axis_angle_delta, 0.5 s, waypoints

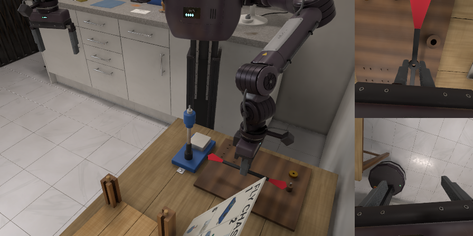R 415 -428 1125, 0 0 -100, 0 -100 0, 110. L 598 197 881, 1 0 -100, 94 -35 1, 21. Base. Camera 1183 109 1480, -79 -15 -60, -18 98 -1

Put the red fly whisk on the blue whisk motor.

right position: 0.0 0.0 0.0
left position: -0.8 -1.9 14.1; rotation: 0.00 0.04 -1.00 9.6; gripper: 0.0
base: 0.0 0.0 0.0
